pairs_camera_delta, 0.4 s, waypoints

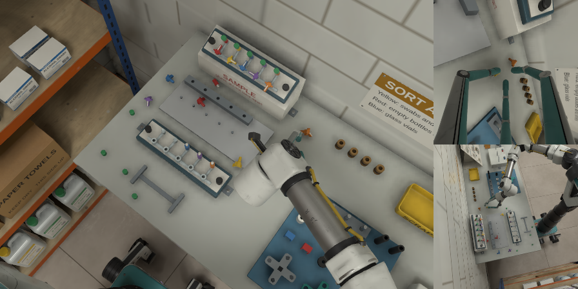R 206 7 1030, 43 -23 87, 89 -8 -46, 28, tips 0 -21 199, 18 11 200, -18 10 200. Base. Camera 1006, 0 -38 -92

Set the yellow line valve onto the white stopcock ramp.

position x=-4 y=+6 z=+4 rotation rx=-15.6 ry=+5.5 rz=-27.5 grip=-1 thumb thumb_x=+0 thumb_y=+0 thumb_z=+0 index index_x=+0 index_y=+0 index_z=+0 middle middle_x=+0 middle_y=+0 middle_z=+0 | base forward=+0 left=+0 turn_left=+0.0
